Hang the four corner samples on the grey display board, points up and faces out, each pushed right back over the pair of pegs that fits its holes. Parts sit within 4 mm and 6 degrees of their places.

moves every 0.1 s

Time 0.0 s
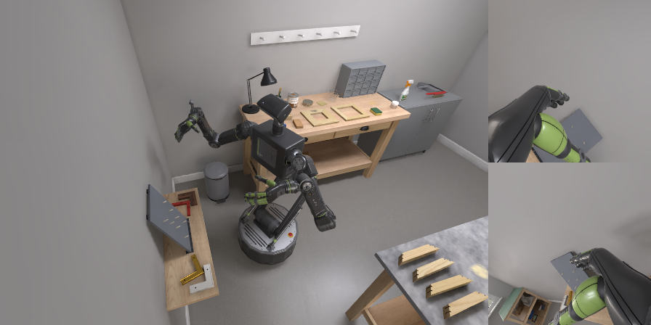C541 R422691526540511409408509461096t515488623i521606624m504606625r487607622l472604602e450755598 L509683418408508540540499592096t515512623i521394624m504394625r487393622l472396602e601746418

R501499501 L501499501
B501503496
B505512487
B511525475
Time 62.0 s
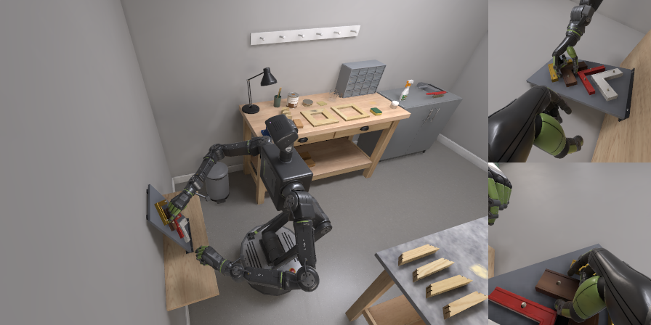C541 R410750426443563447498434425030t516516624i516576625m507544565r490542558l478541553e459736542 L448776387425564515544567440026t515482624i515424625m507457574r490460566l478461559e566747350

R515493506i499501500m500500506r500498506l501498506e501498508
R519491508m500500506e502499511
R522489511m500500505l500500503e503499514
R523486516m500500504r500500502l500500502e504496519
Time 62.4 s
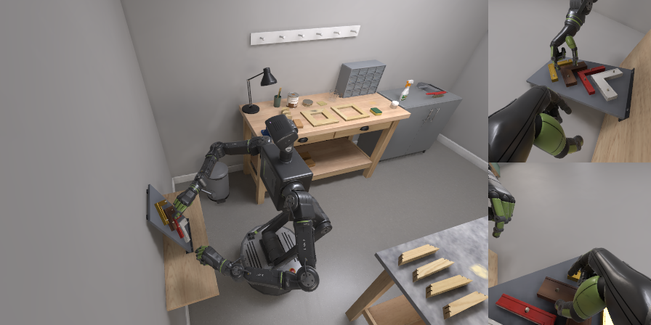C541 R419746429443563447498434425030t515516624i515577625m507544572r490541563l478540557e460735547 L448776387425564515544567440026t515482624i515424625m507457574r490460566l478461559e566747350

R521484522r500500502e504490523
R516482527r500500502
R511482530r500500502l501500501
R507486524l501500501
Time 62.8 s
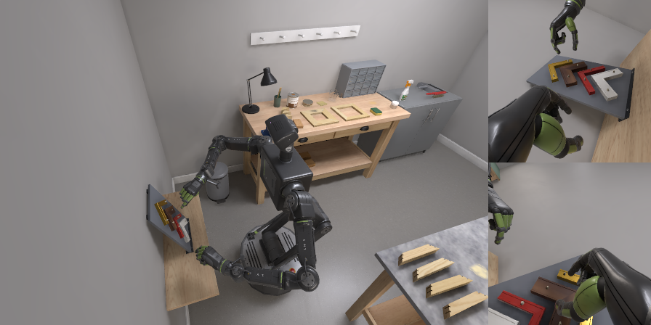C541 R425739440443563447498434425030t515516624i515577625m507544574r490540565l479539559e463730558 L448776387425564515544567440026t515482624i515424625m507457574r490460566l478461559e566747350

R504491516
R502496508r500500501
R501498503
hold
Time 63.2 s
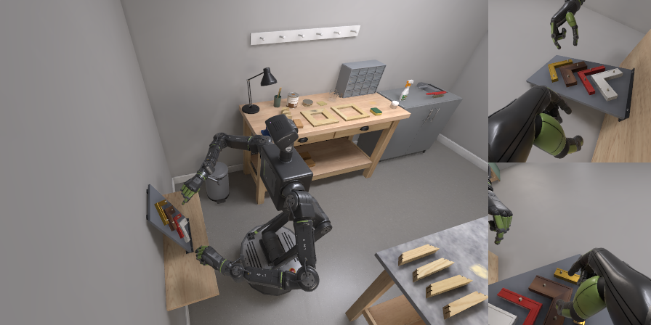C541 R426738443443563447498434425030t515516624i515577625m507544574r490540566l479539559e464728562 L448776387425564515544567440026t515482624i515424625m507457574r490460566l478461559e566747350

hold
hold
hold
hold
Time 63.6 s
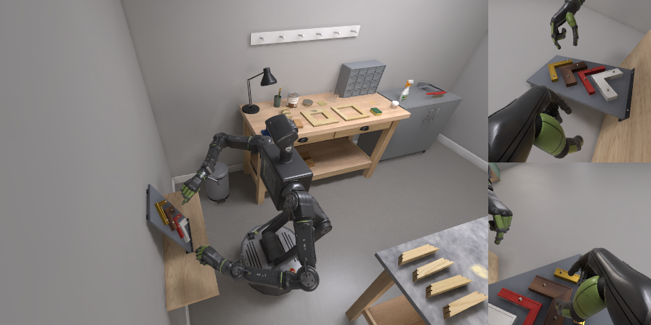C541 R426738443443563447498434425030t515516624i515577625m507544574r490540566l479539559e464728562 L448776387425564515544567440026t515482624i515424625m507457574r490460566l478461559e566747350

hold
hold
hold
hold
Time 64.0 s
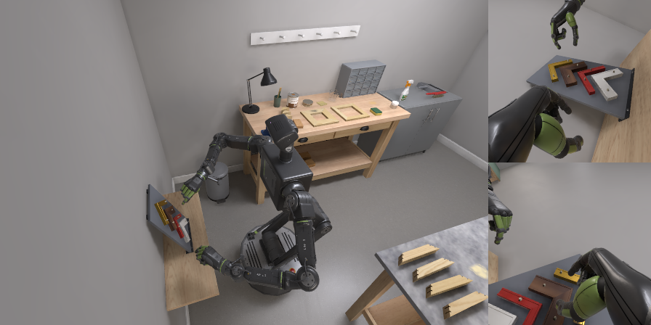C541 R426738443443563447498434425030t515516624i515577625m507544574r490540566l479539559e464728562 L448776387425564515544567440026t515482624i515424625m507457574r490460566l478461559e566747350

done
